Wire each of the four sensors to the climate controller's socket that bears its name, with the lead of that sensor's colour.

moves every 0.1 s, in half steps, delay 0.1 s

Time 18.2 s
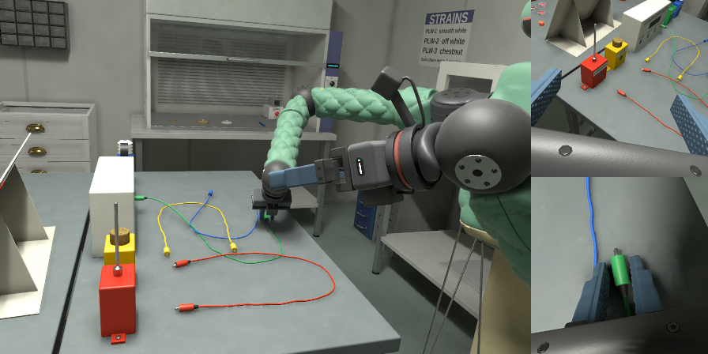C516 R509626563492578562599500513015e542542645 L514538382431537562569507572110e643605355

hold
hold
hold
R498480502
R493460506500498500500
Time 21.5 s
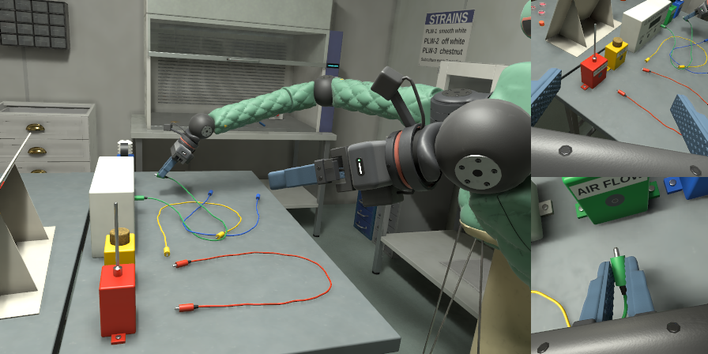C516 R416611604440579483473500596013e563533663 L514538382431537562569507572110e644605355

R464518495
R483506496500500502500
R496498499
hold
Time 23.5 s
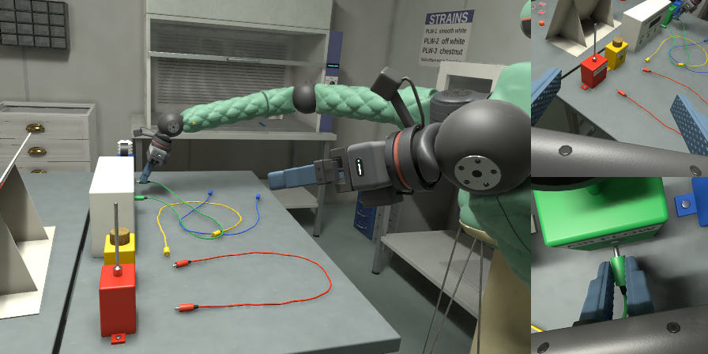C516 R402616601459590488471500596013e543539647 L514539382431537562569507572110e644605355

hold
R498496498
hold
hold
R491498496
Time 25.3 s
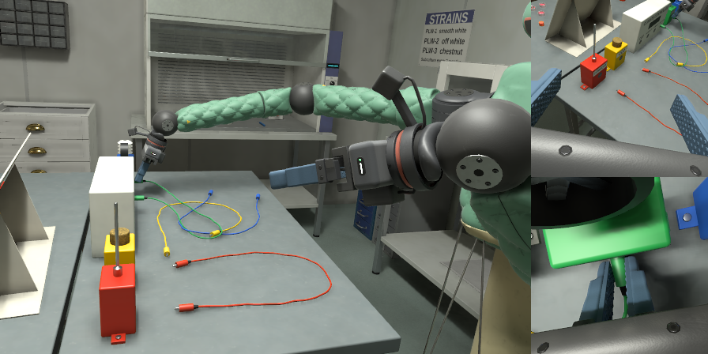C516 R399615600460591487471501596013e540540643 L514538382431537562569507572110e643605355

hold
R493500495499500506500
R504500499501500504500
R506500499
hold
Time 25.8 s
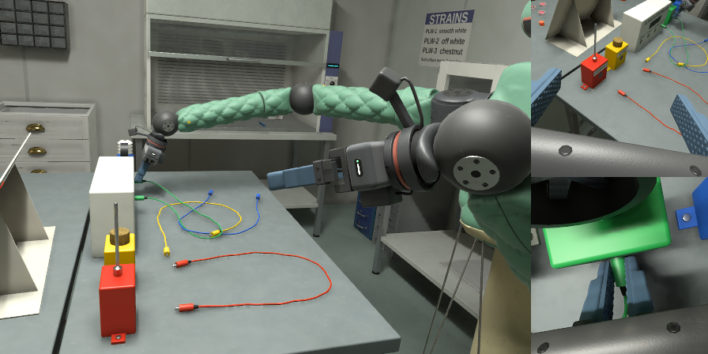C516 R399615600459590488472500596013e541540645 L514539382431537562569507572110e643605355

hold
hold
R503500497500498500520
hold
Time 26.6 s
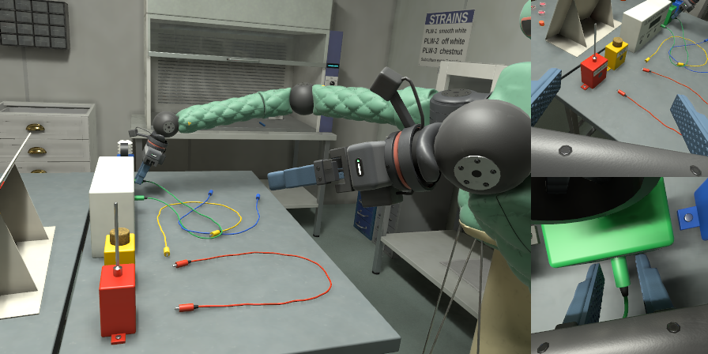C516 R399616600459590488471500596033e542540645 L514539382431537562569507572110e644605355

hold
hold
hold
R512480497
R523464493
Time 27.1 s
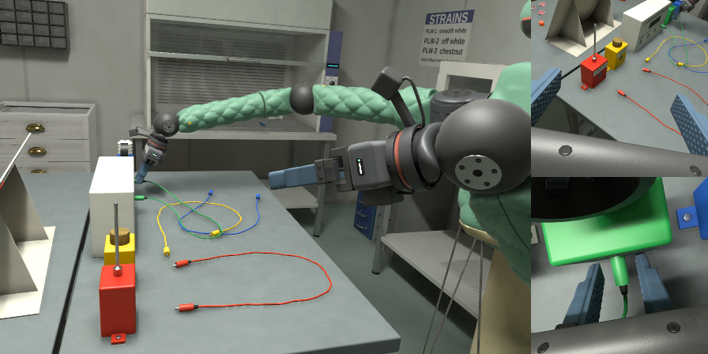C516 R400616600459590488471500596033e542539646 L514539382431537562569507572110e644605355

R539448471498496500500
R551440444498488502500
R554446425499480504500
R551460415497472505500
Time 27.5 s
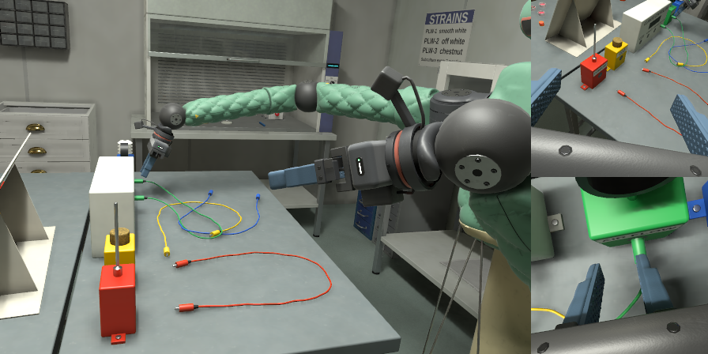C516 R408605592458589485466500594033e548537651 L514538382431537562569507572110e644605355

R548474410495466505500
R544480409495464505500
R544484407495464505500
R543486405495466505500
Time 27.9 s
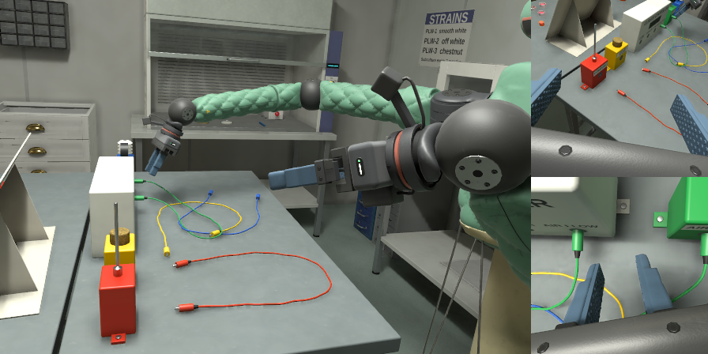C516 R417600573460587472444500583033e549536652 L514539382431537562569507572110e644605355

R543490405495466505500
R542494407495466505500e475504479
R543496405493466506500e472504475
R541498405493466506500e467506472
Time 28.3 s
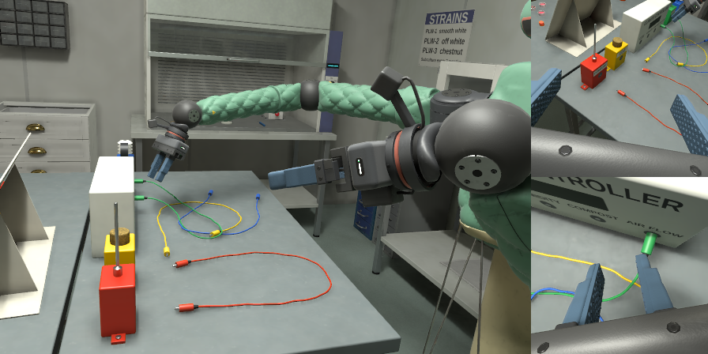C516 R424599555464585461427500568033e547537650 L514538382431537562569507572110e644605355

R540502408495466503500
R541502403493466504500
R539506406493466504500
R540508408493466504500
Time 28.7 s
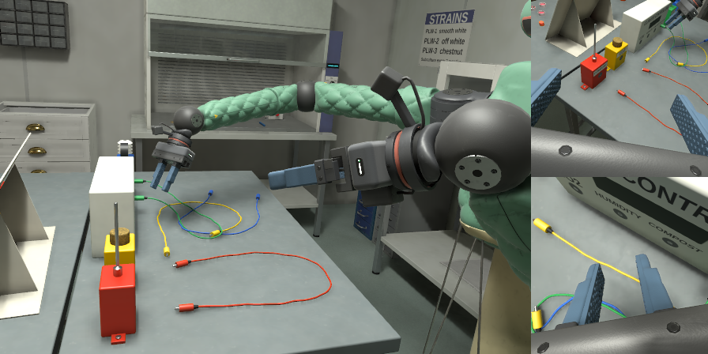C516 R433601532474581448411500545033e541538645 L514539382431537562569507572110e644605355

R542512407492466502500e457512454
R542516407492466502500
R536520410494468501500
R537530414494472501500
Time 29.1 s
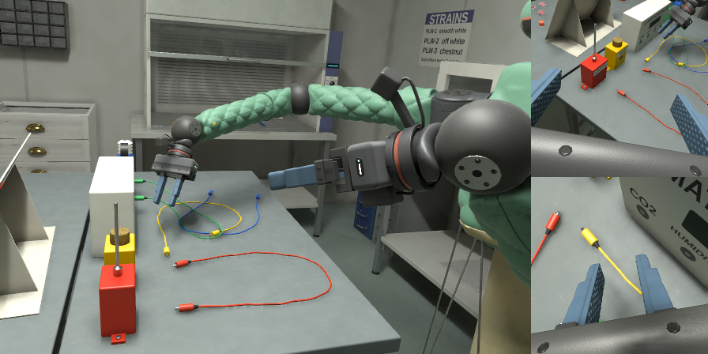C516 R441604512487578439402500521033e534541636 L514539382431537562569507572110e644605355

R530536428496482501500
R522536448498492500500
R514528470
R508516488
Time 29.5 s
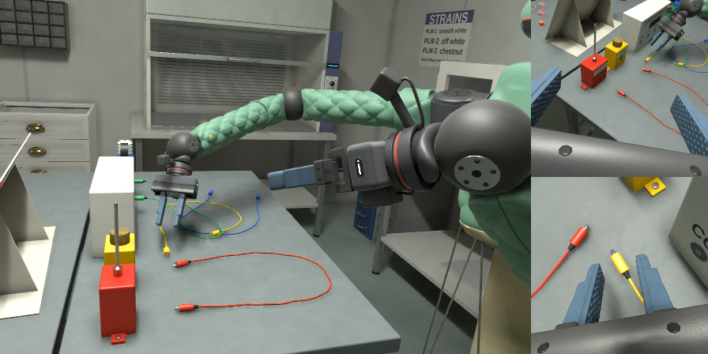C516 R446613498494577436400500509033e529544630 L514539382431537562569507572110e644605355

hold
hold
R502496500
hold
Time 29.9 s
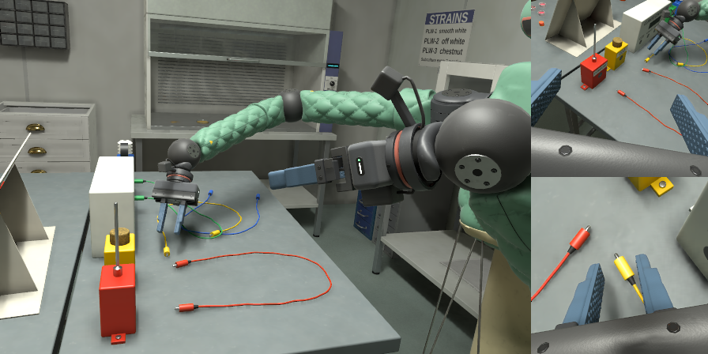C516 R447615497494577436400500510033e528545629 L514538382431537562569507572110e644605355

R502500498500500500496
R502512491
R501524485500498500500
R501532485
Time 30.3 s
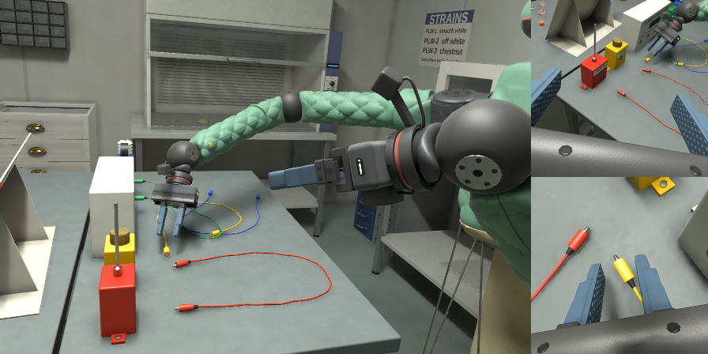C516 R446618496495577436400501509029e527546627 L514538382431537562569507572110e644605355

R500532490
R503528495
R504522499
R502512502
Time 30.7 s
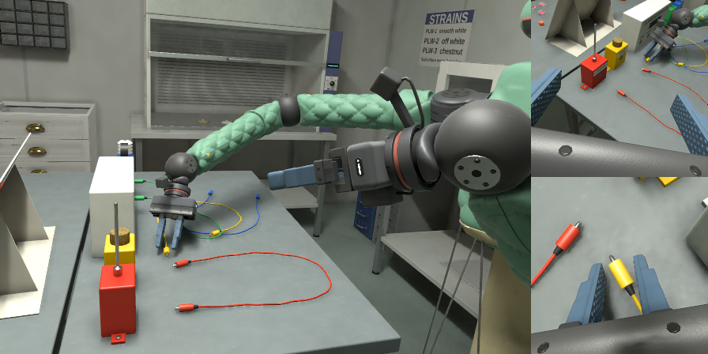C516 R446625494495576436400501509029e526548626 L514539382431537562569507572110e644605355

R502506502
hold
R504498499
R504496499500500500471
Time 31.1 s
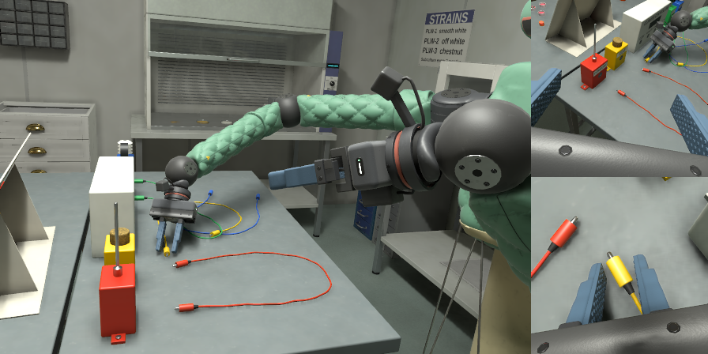C516 R446626494495576436400501509029e526549625 L514538382431537562569507572110e644605355

hold
R502496500
hold
hold
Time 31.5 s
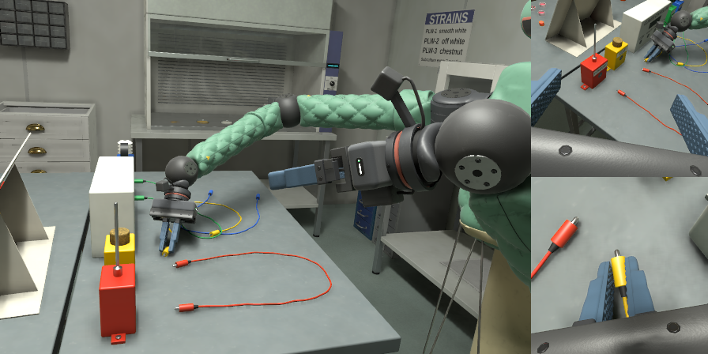C516 R446626494495576436400501509013e526549625 L514538382431537562569507572110e644605355

hold
R502480502e491496488
R501466504500504502500
R497466505500516502500
R497478505500528500500
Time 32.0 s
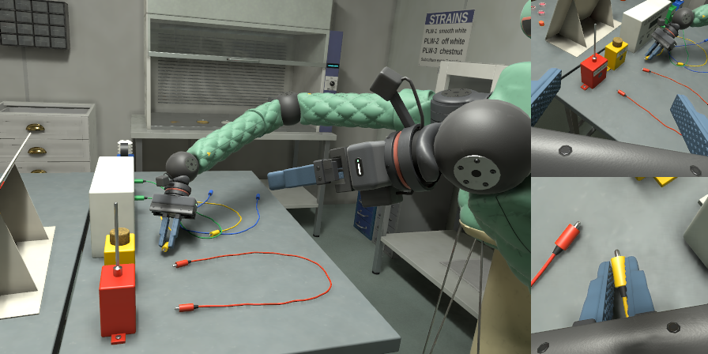C516 R446622495491577436401500514013e527546627 L514539382431537562569507572110e644605355

R497484503500534500500
R495486505500536500500
R495486507500536502500
R495486507500536502500
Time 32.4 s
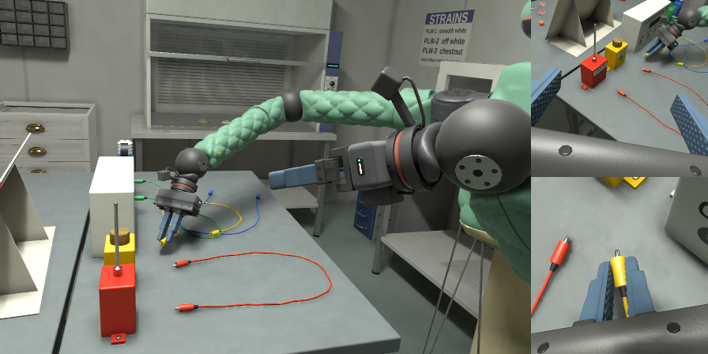C516 R444619496475576441408500539013e529544630 L514539382431537562569507572110e644605355

R495488507500536500500
R493488508500536500500
R494488509500536500500
R494488511500536500500e488498484
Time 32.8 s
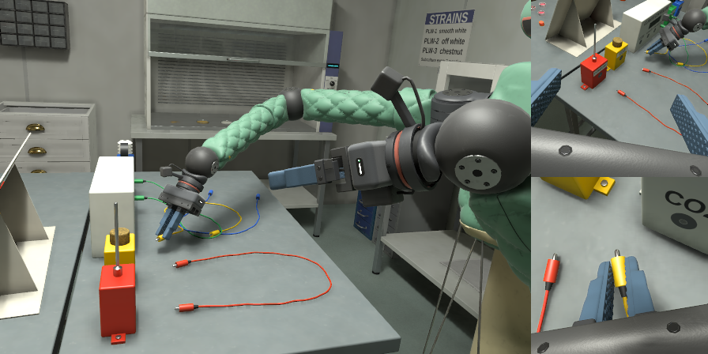C516 R442617498460576449421500562013e529543631 L514538382431537562569507572110e644605355

R494490511500536500500
R494490509500536502500
R494492511500536500500
R495492513500536500500
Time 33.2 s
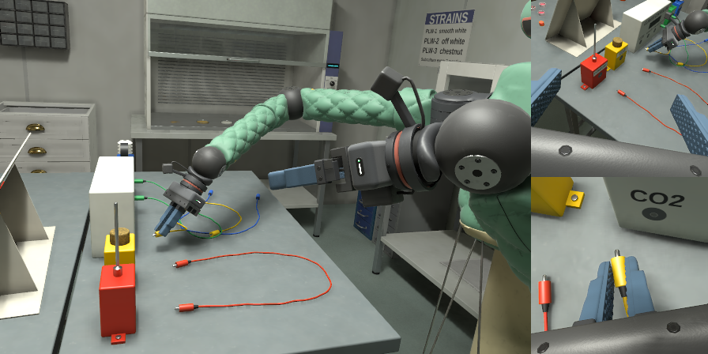C516 R440616501448576462440500580013e529543630 L514538382431537562569507572110e643605355

R493492514500536500500
R492492512500534502500
R494494509500530500500
R496496509500524500500
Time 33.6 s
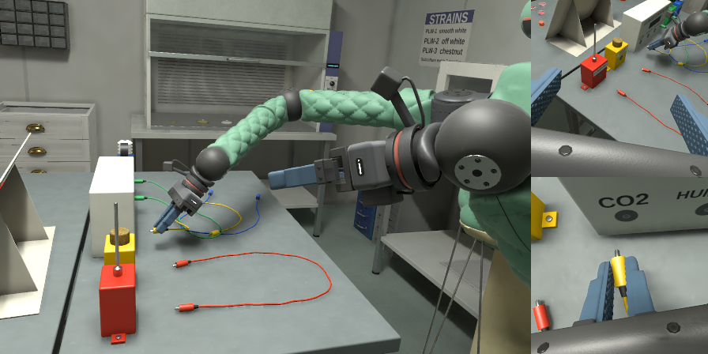C516 R438616503440576475462500593013e527544628 L514538382431537562569507572110e643605355

R493496508500514500500
R493494504502506500500
R496494501502502500500
hold
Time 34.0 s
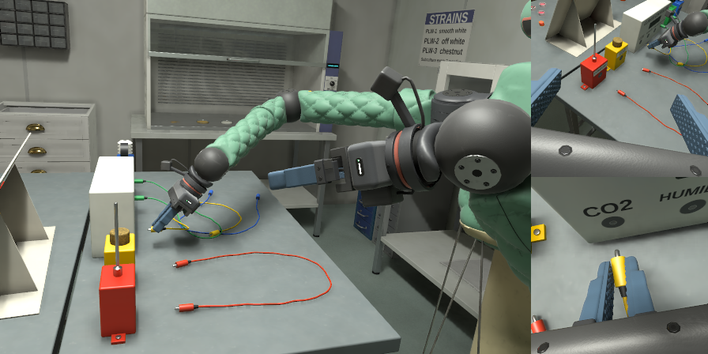C516 R437615505439577480469499595013e526545626 L514538382431537562569507572110e643605355

hold
R491496496498502500500
R480496492
R474496491500502500500
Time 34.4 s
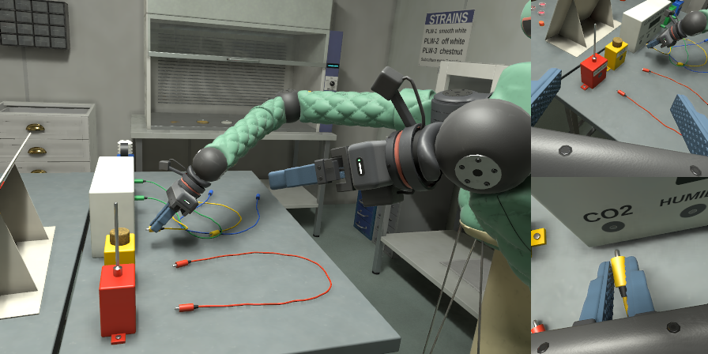C516 R435615504439576480469500595013e526545626 L514538382431537562569507572110e644605355

R476496493500502502500e481504469
R482496494e484502475
R486494493e484500475
R485494495e484504473
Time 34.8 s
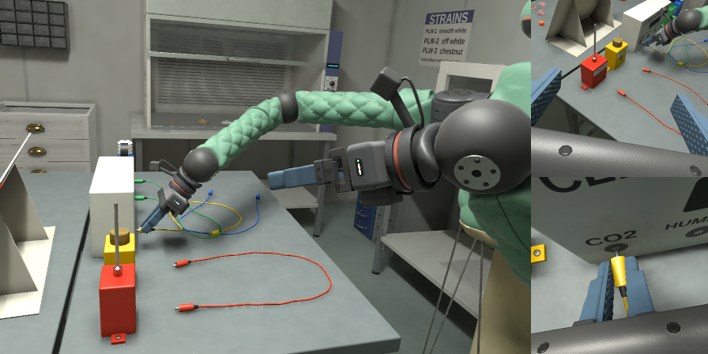C516 R430616502438576481470500595013e524545622 L514539382431537562569507572110e644605355

R485494495
R483496496498500502500
R483496496497500505500
R487496497
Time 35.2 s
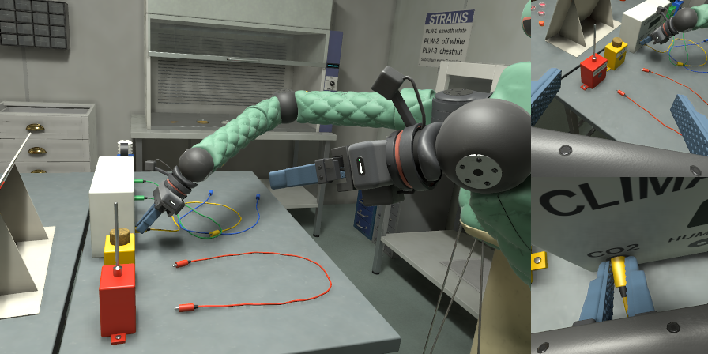C516 R427615502439577481470501596013e522545620 L514538382431537562569507572110e644605355

hold
hold
R496496499501500504500
R502496502500500502500
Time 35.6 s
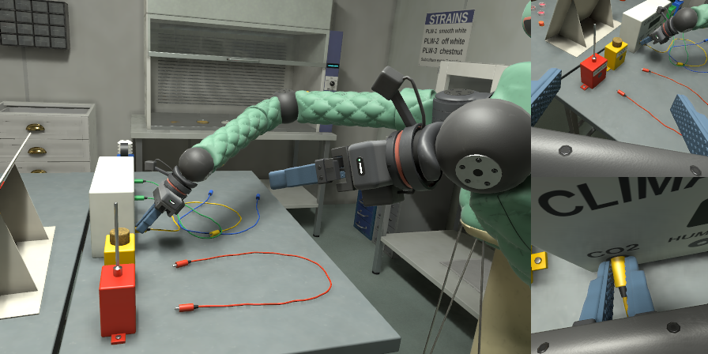C516 R427615502439577481471500596013e522545620 L514538382431537562569507572110e643605355

R504496501
hold
hold
R504496499500500500520
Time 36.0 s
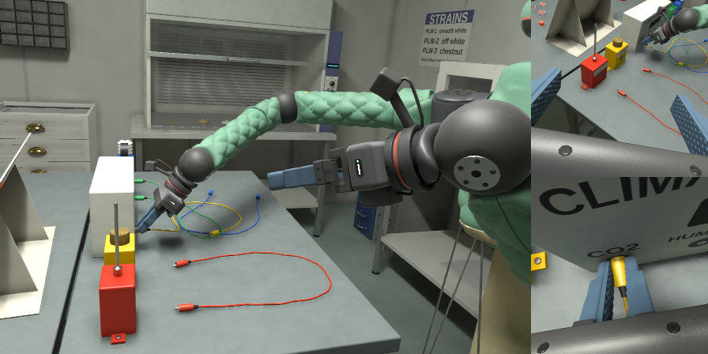C516 R427615502438576481471500596013e523545621 L514539382431537562569507572110e644605355

hold
hold
hold
hold
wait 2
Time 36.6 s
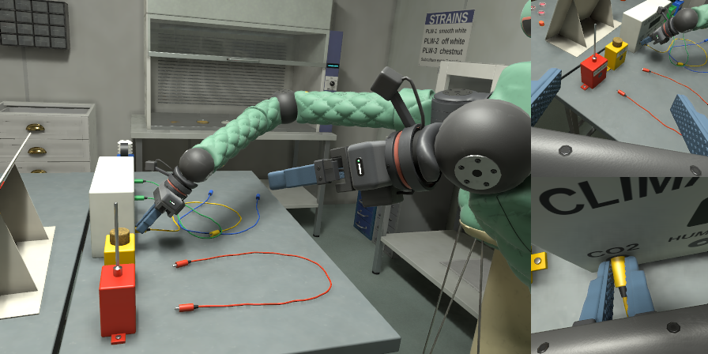C516 R428616502438576481471500596030e523545621 L514539382431537562569507572110e644605355

hold
hold
hold
R513482503
R524466509500498500500
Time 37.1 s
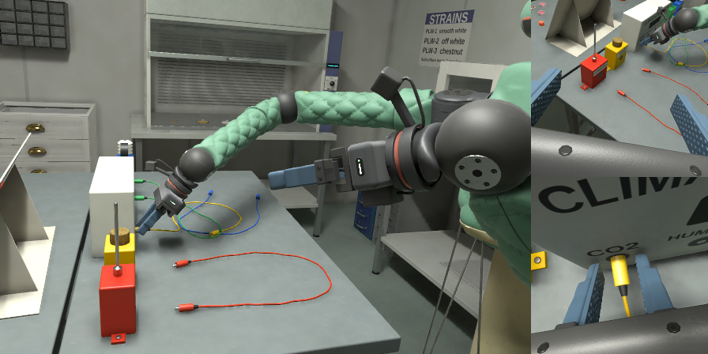C516 R428615502438576481471500596033e523545621 L514539382431537562569507572110e644605355

R547450521500492500500
R566442531500484500503
R575448537500476500500
R580462540502470498500
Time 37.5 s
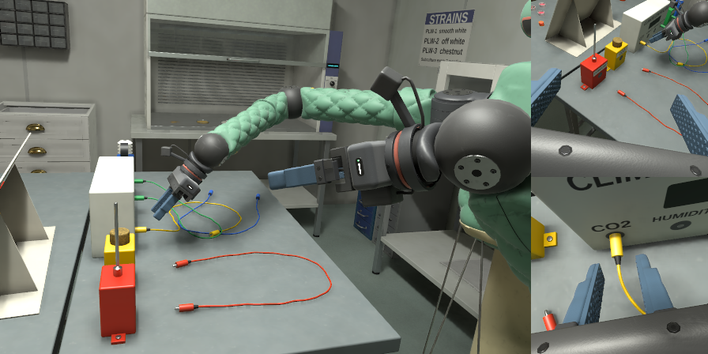C516 R439605507440576476463500593033e528542630 L514538382431537562569507572110e644605355

R579478543502466498500
R579488546500464498500
R582498550500464498500
R582508550502466500500
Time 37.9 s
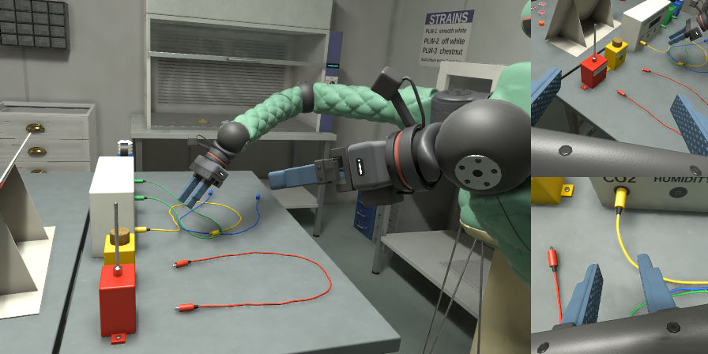C516 R455601517448577462441500581036e542538645 L514539382431537562569507572110e644605355

R577522547502466500500
R571534544500466498500
R555544535500474498500
R536546523500484500500
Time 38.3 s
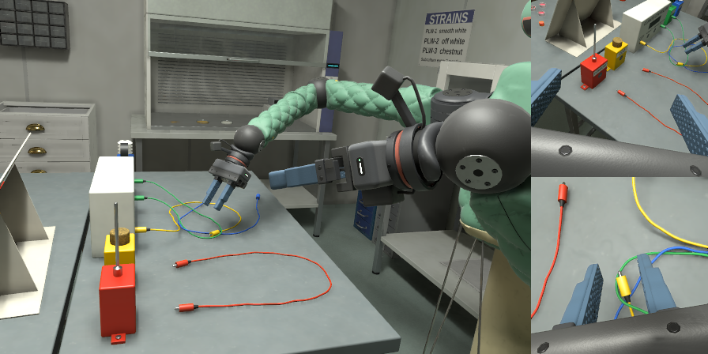C516 R472608527460577451422500563036e558535659 L514538382431537562569507572110e644605355

R521540512
R511522504
R504506501
hold
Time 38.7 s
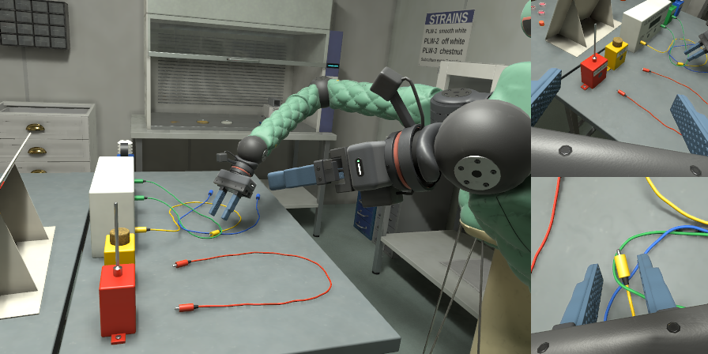C516 R474615529462577450420500561036e559534660 L514539382431537562569507572110e643605355

R504496499
hold
R502498498500498500484
R496510491502494500500
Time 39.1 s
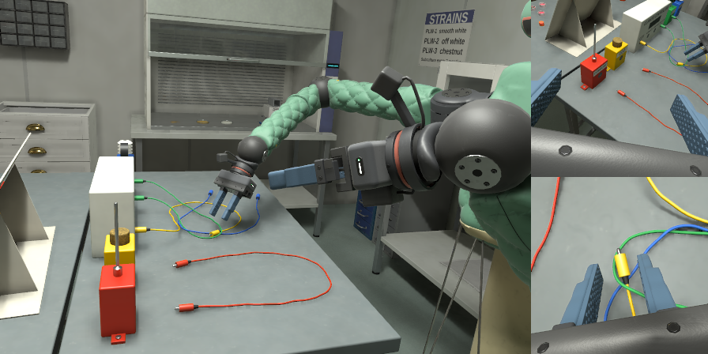C516 R474615529462577450420500560036e559534660 L514538382431537562569507572110e644605355

R490524484502492500500
R493532485500492500500
R496532493
R502526498500498500500
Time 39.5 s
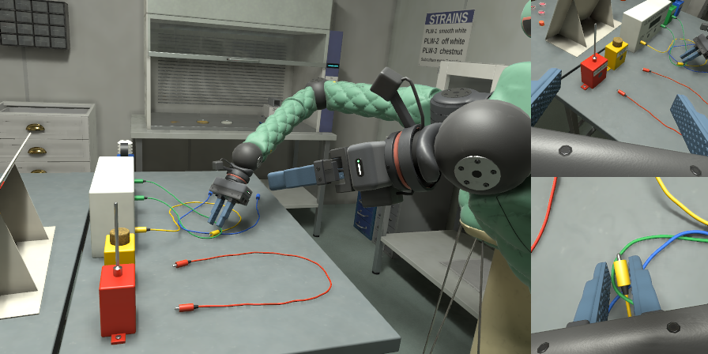C516 R472621526465578448417500556020e555536657 L514539382431537562569507572110e643605355

R504520499
R504512501
R502506500
R502502500
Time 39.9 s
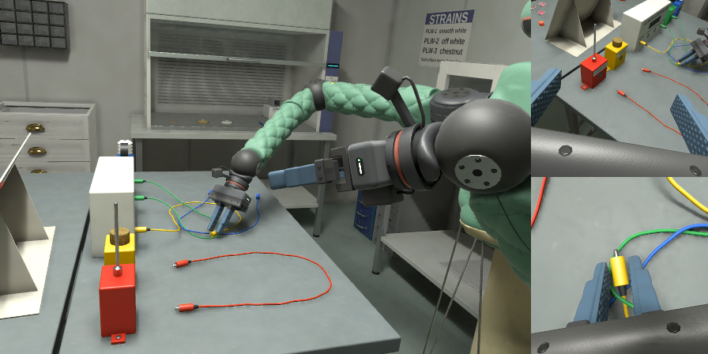C516 R472625526465578448417500556020e554537656 L514538382431537562569507572110e644605355

hold
hold
R504496499500500500480
hold
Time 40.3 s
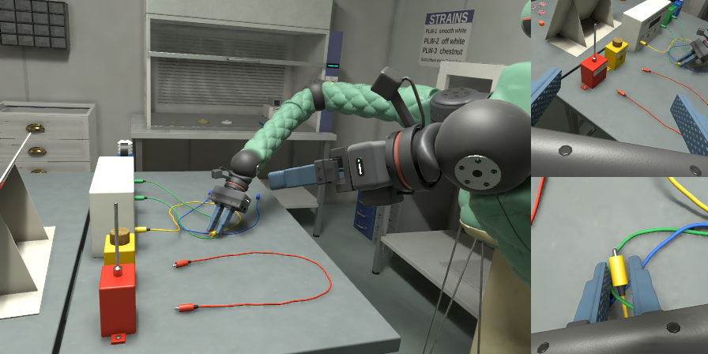C516 R472625526465578448417500556016e554537656 L514538382431537562569507572110e644605355

hold
hold
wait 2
R502480498
R502462491500502500500
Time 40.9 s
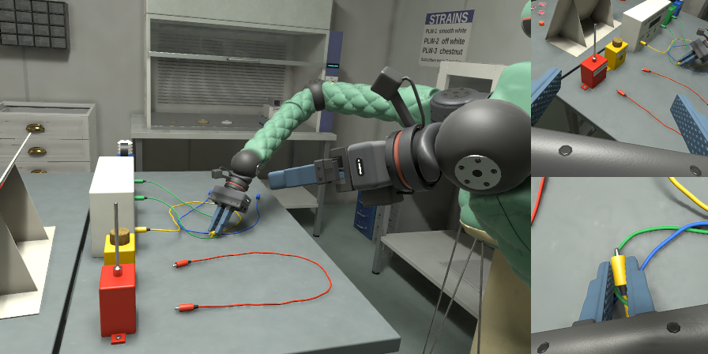C516 R472624526465578448417500556014e554537656 L514539382431537562569507572110e644605355

R501442475500508500500
R499430455500514500500
R494432436500520500500
R493448428500524502500
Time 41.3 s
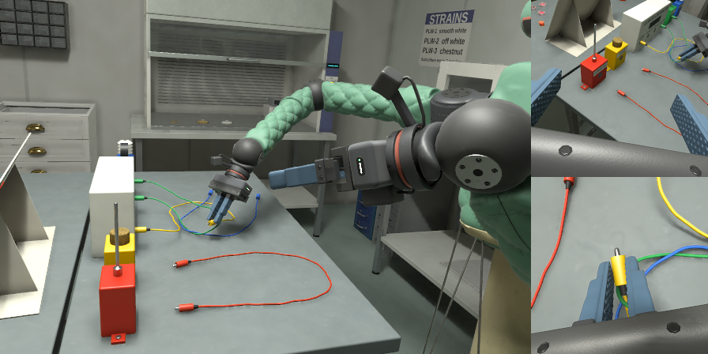C516 R471612517461578451423501563014e550537653 L514538382431537562569507572110e644605355

R494472454500516502500
R500486482
R504494499500502500500
hold
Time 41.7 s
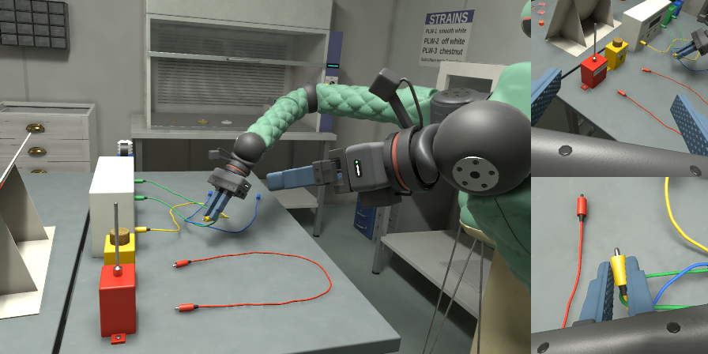C516 R470609511457578455428500569014e546539649 L514539382431537562569507572110e643605355

hold
hold
hold
R499494494500496500500
